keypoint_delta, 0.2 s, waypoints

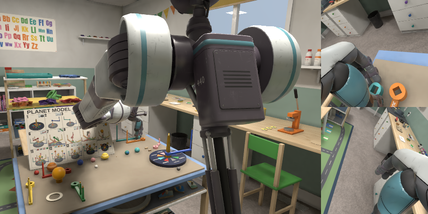R 279 184 1579, 0 100 1, -29 -1 96, 119, tips 21 -14 152, 30 130 154, 6 130 155. L -139 506 1500, 1 100 0, -15 0 -99, 26, tips 21 -33 153, 34 -79 155, 9 -80 155. Camera 536, 1 20 98, 100 -3 0

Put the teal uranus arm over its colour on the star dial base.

R500500500t500500500i500500500m500500500 L499502500503500517498500481t502472491i498513496m499510495
